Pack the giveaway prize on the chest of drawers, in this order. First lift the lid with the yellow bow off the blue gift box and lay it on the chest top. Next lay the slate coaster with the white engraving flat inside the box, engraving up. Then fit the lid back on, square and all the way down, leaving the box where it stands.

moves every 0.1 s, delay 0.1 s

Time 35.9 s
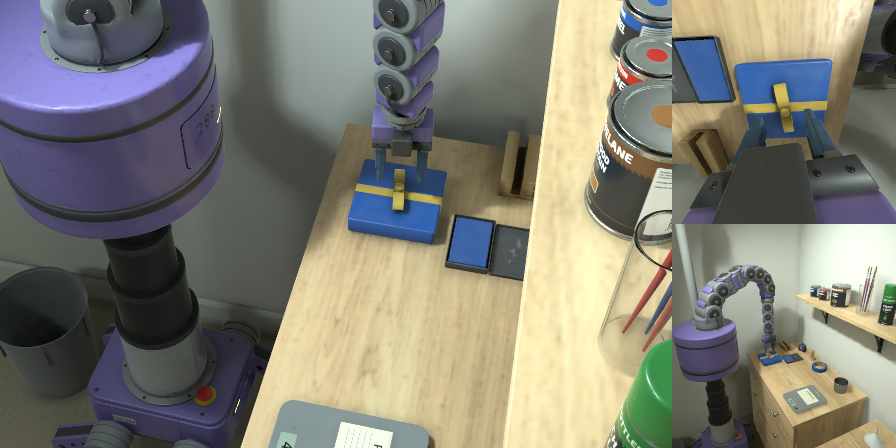C549 R527780520501600501400501508060e525656518

R500480498499500501500
R499492498
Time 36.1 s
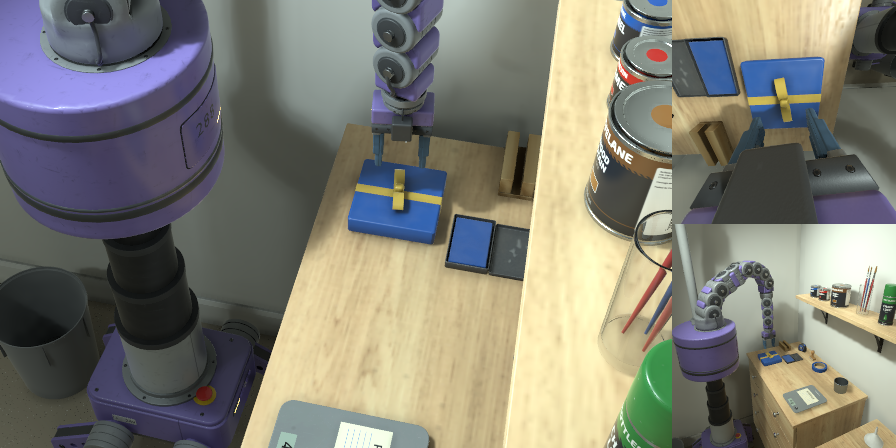C549 R527773520501600501400501508061e523649519

hold
hold
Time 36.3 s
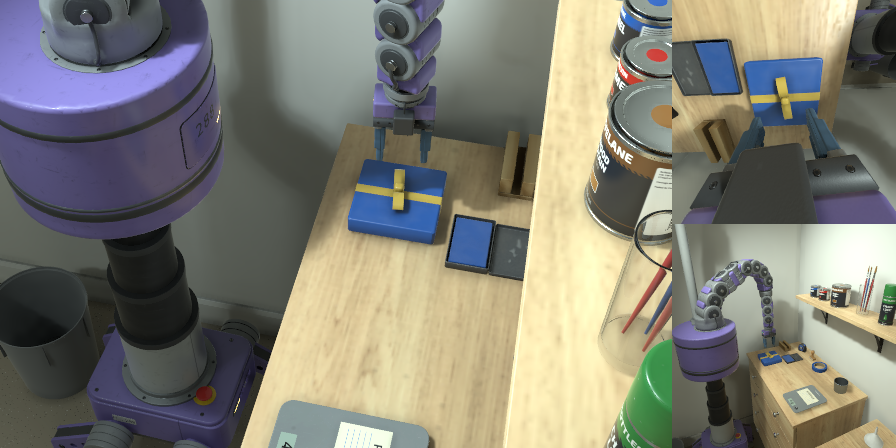C549 R527771519500600500400500508061e522648521

hold
hold
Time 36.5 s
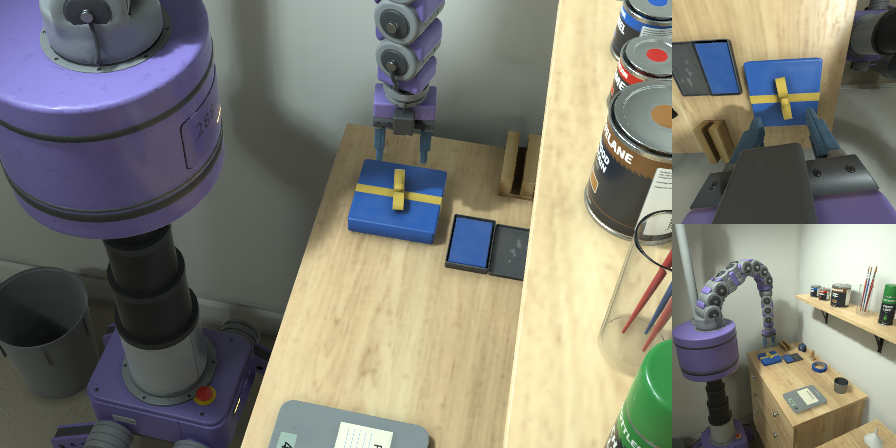C549 R527771519500600500400500508061e522648521

hold
hold
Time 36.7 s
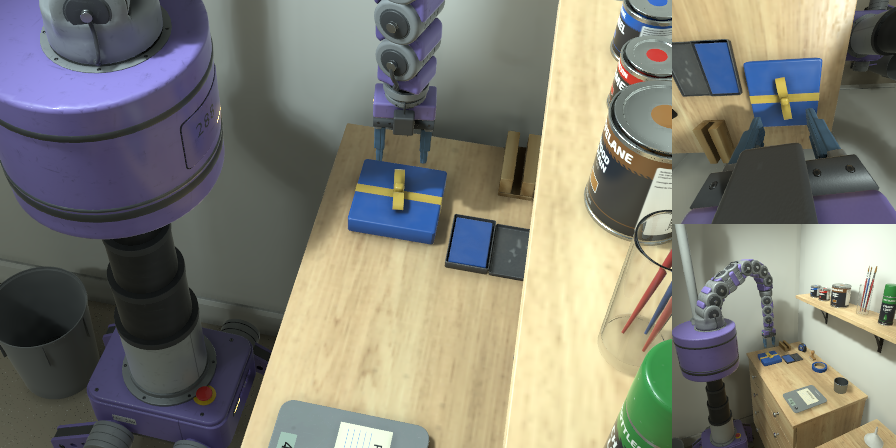C549 R527771519500600500400500508061e522648521

hold
hold
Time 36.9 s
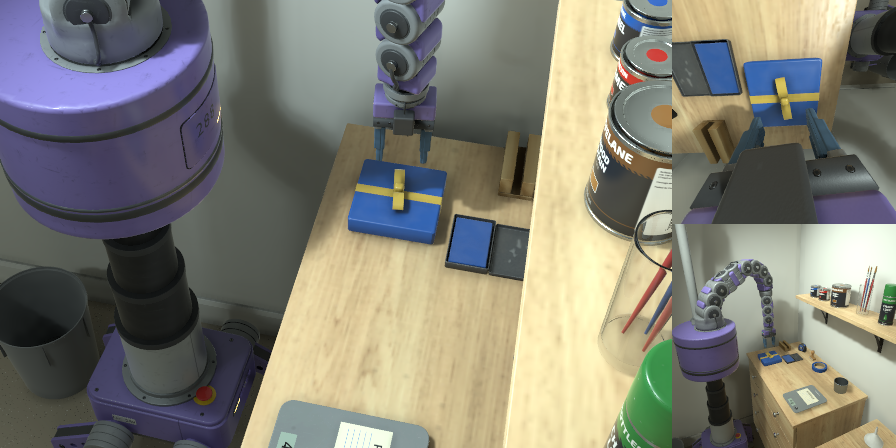C549 R527771519500600500400500508061e522648521

hold
R498499499
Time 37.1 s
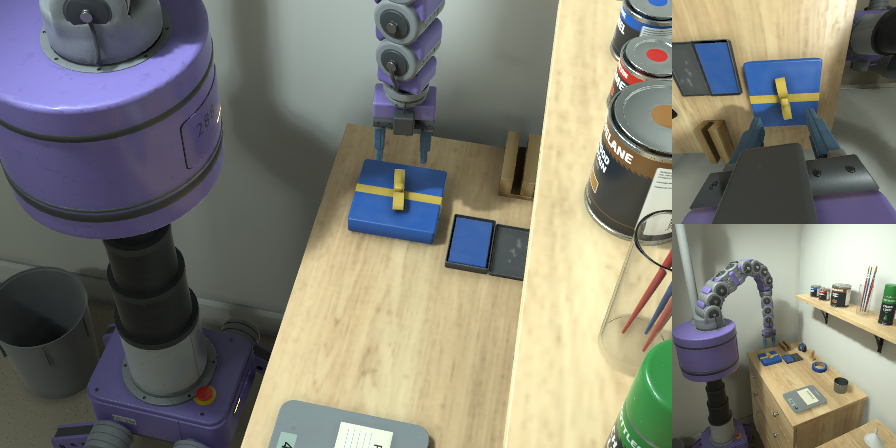C549 R527771519500600500400500508061e522648521

done
